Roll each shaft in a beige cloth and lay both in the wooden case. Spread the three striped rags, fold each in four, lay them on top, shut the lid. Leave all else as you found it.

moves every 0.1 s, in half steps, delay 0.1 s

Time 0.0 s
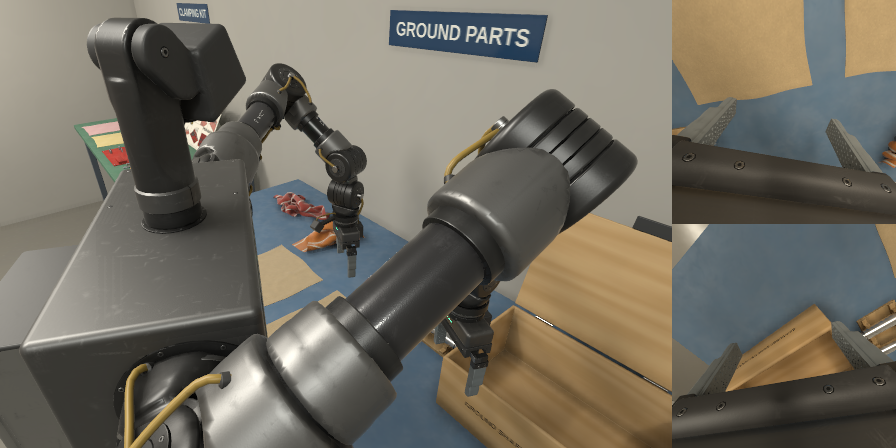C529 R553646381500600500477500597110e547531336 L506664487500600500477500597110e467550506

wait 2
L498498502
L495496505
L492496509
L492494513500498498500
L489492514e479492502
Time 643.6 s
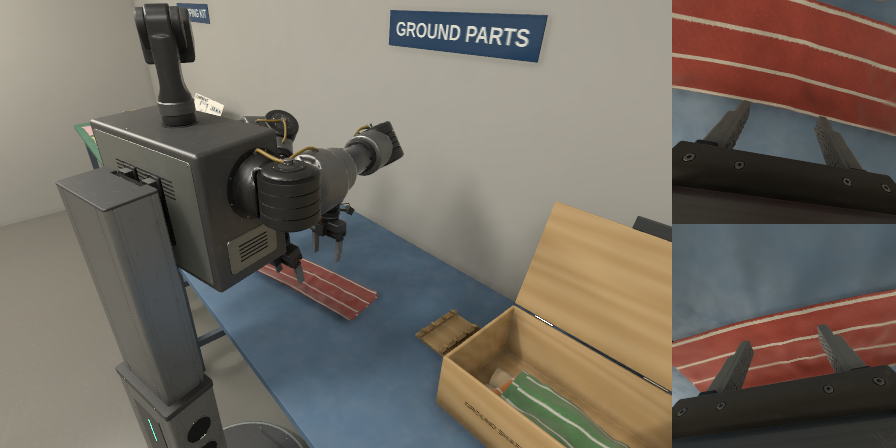C529 R491684526492599489578499438079e526580491 L466684500515597520579501438079e460585537

R498502502 L503500496
hold
hold
R496510497 L502510502
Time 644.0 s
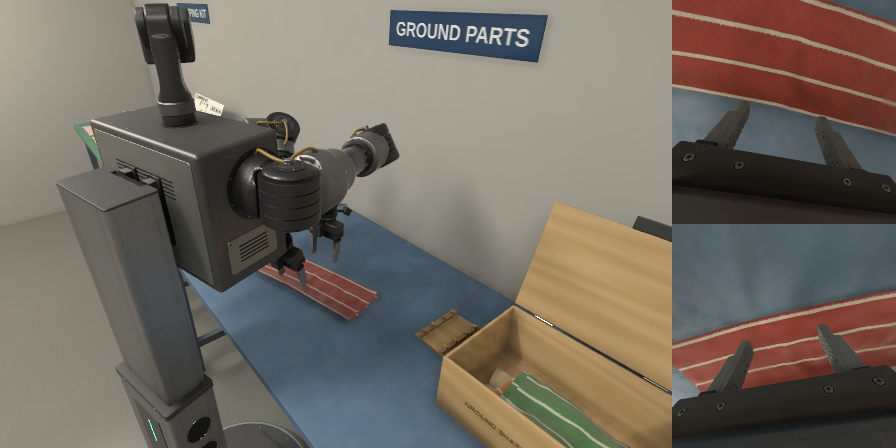C529 R489685527492599489578499438079e524581492 L467685498515597520579501438079e460586536

R497522495 L503522507
R495532493 L505532509
R495534493 L506534509
R493534493 L507534507
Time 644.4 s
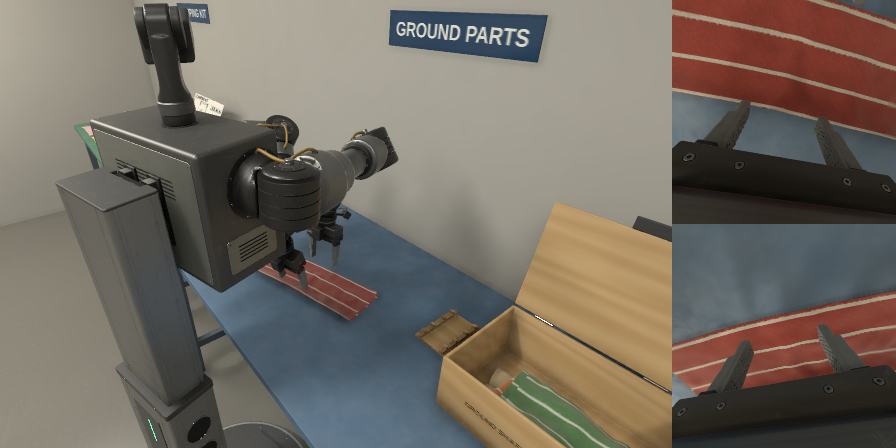C529 R489688526492599489578499438079e523584492 L468688499515597520579501438079e459589536

R493530493 L503530507
R497526495 L501524504
R498524498 L502522502
R500518500 L502518500
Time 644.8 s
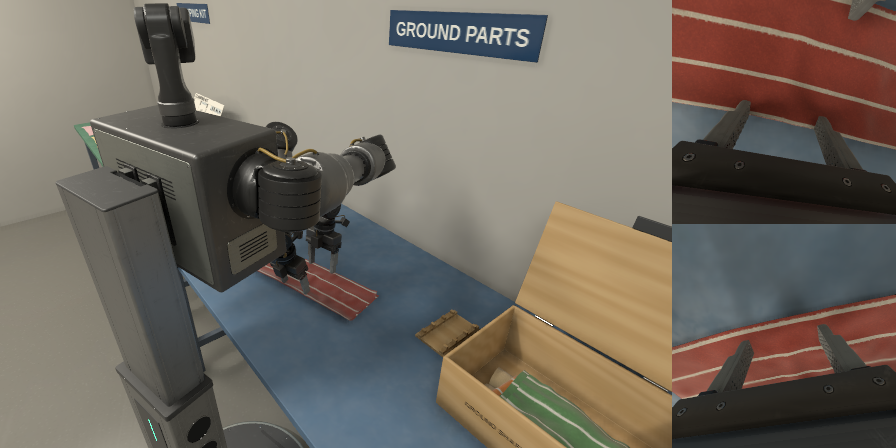C529 R488694524492599489578499438079e522589492 L469694501515597520579501438079e457594538

R500514500 L502514500e496518499
R498510500 L500510500e491524503
R498508498 L498508500e489524506
Le491518503
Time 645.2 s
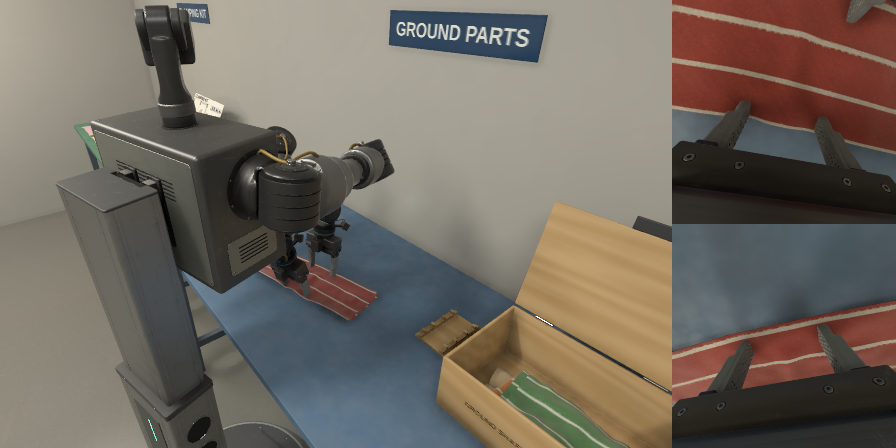C529 R488697524492599490578500438079e522591492 L469697501515597520579500438079e456597538

R500506500500500500500
hold
hold
R500506498498500500495 L500508500502500500495
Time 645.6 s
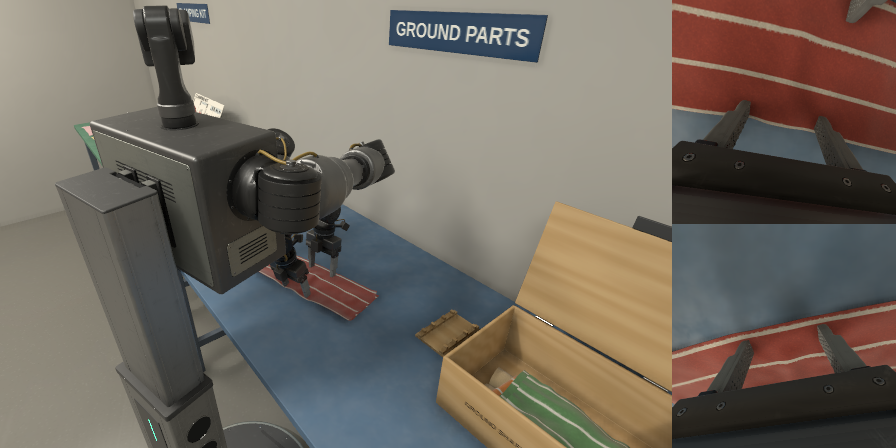C529 R488697525493599491578500438079e522591492 L469697501516597520579500438079e455599539

hold
L500506502500500502495
L498508502500500502500
R500506500500500500494 L500508502500500502494
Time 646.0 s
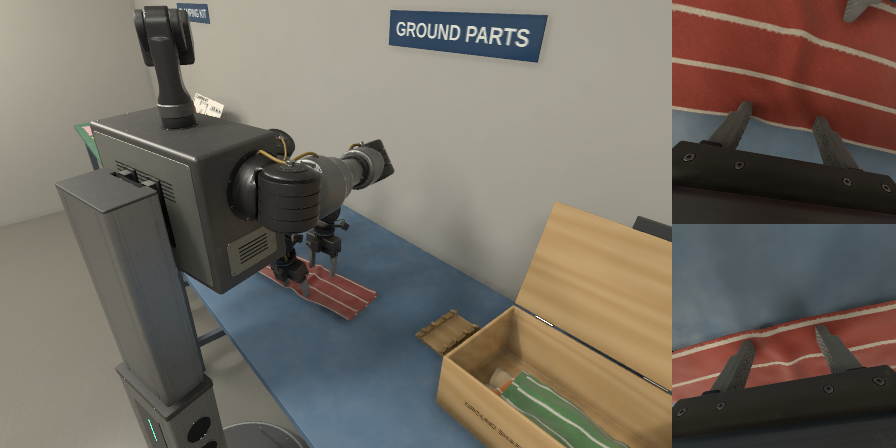C529 R488697524493599490578500438074e522591492 L469697500516597520579500438074e455599539

hold
R500506498498500500494 L500508502500500502494
hold
hold
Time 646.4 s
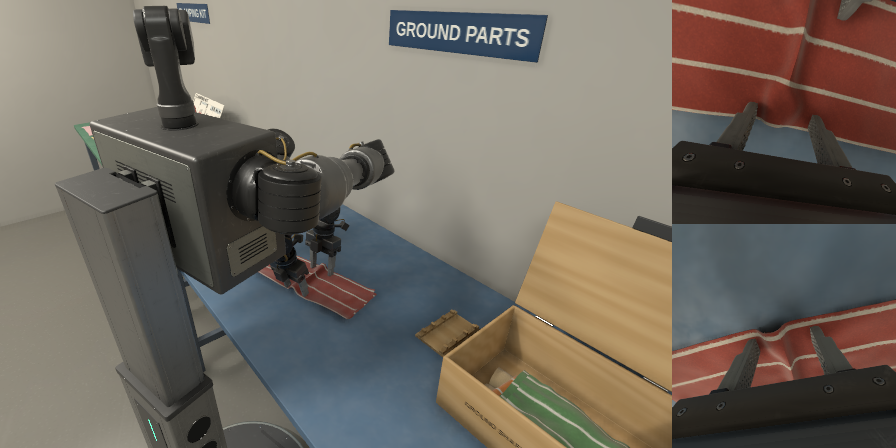C529 R487697524493599490578500438063e522591492 L469697500516597520579500438063e455599539

R500506498500500500494 L498506502502500500494
hold
R502506498498500500494 L500508502502500502494
L500508502500500502500
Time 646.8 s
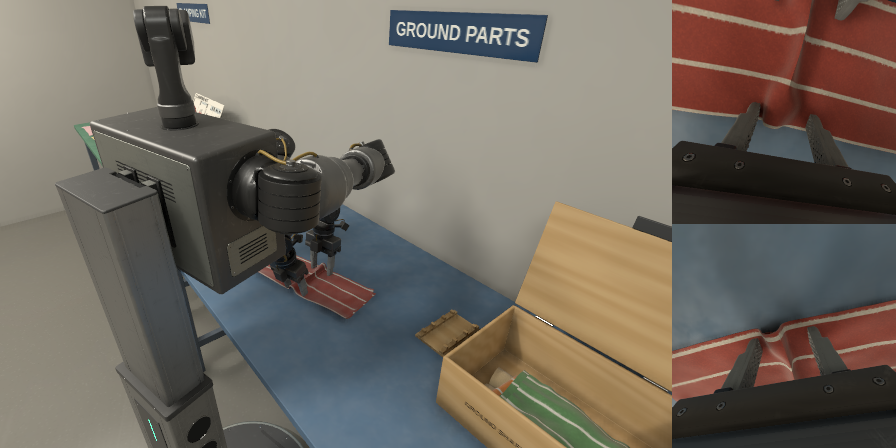C529 R487697524493599491578500438051e522591492 L469697500516597520579500439052e455599538

hold
hold
R500506500500500500495 L500508502502500502495
hold
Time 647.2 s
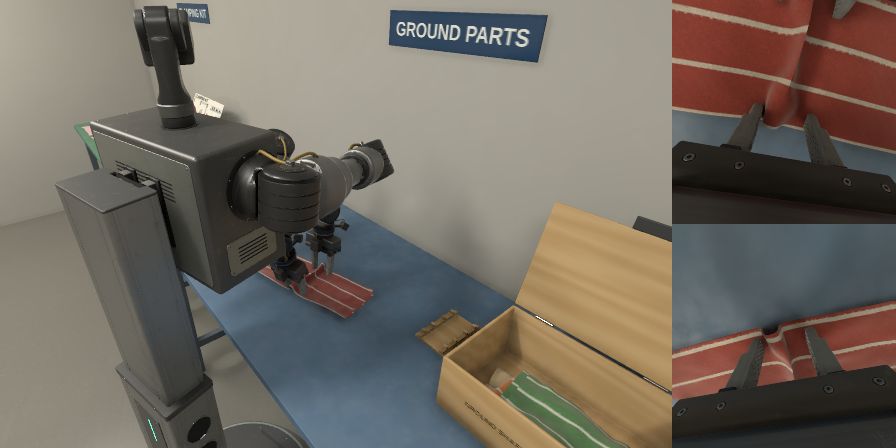C529 R487697524493599490578500438046e522591492 L469697500516597520579500439047e455599539

hold
hold
R500506500498500502494 L497508504500500500494
hold
